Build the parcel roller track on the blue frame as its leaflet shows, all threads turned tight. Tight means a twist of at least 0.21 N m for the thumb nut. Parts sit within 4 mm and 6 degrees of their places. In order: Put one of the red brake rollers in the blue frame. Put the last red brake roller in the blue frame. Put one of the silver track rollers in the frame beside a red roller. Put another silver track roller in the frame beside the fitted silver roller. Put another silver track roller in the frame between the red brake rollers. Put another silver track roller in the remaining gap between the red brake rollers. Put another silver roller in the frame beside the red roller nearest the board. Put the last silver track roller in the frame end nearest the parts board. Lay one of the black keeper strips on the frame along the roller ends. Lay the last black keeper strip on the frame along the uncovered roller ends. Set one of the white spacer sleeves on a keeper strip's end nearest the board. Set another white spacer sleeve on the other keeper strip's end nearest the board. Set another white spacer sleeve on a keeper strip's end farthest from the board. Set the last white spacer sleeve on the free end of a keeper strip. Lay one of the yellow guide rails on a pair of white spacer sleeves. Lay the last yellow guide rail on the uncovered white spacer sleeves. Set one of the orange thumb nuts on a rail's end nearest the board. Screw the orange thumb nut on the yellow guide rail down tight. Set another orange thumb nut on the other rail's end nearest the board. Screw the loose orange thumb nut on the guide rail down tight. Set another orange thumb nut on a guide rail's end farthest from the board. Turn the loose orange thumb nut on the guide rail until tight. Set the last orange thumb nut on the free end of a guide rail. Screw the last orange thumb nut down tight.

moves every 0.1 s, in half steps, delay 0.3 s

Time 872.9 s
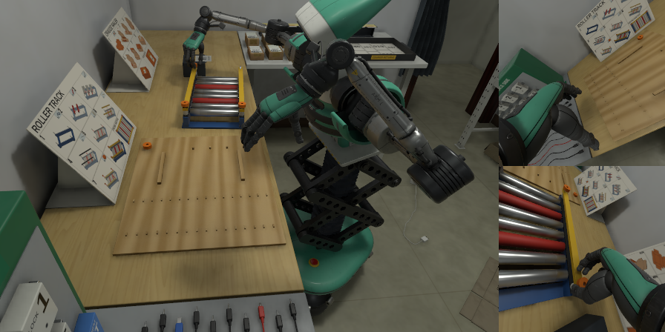C538 R447651633500600500448500415030t517525624i524570625m506570625r490540566l478539559e537613636 L517603409500600500600500510096t515512623i521394624m504394625r487393622l472396602e603608388

R500498500
hold
hold
hold
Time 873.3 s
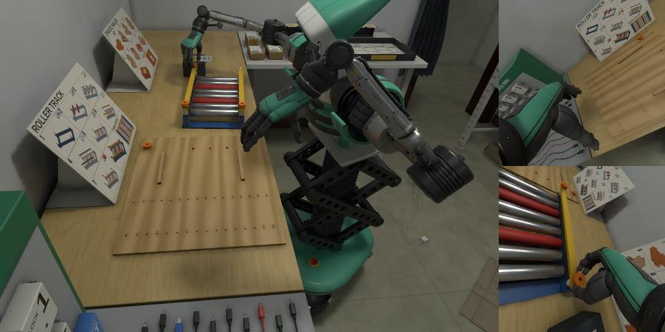C538 R445651634500600500448500415031t516525624i524570625m506570625r490540566l478539559e533613634 L517603408500600500600500510096t515512623i521394624m504394625r487393622l472396602e603608388

R500496500t499497500i500502500m500502500
R501492501501498499500
R501494501500488500500
R500498500500474500500
R500502497500458500500
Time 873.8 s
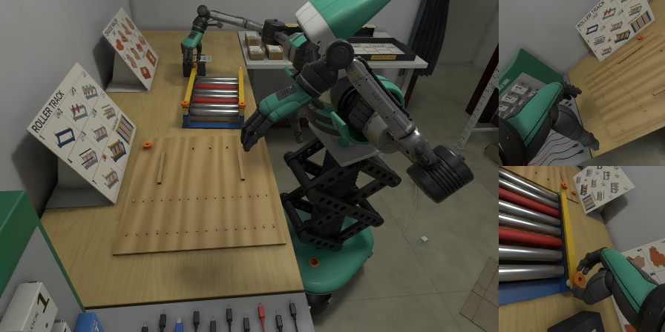C538 R445650635500600500448500415033t515523624i524571625m506571625r490540566l478539559e533613634 L517603409500600500600500510096t515512623i521394624m504394625r487393622l472396602e603608388

R500502497501446499500
R500502500501442499500e425482454
R500500500501446499500
R500496500500466500500
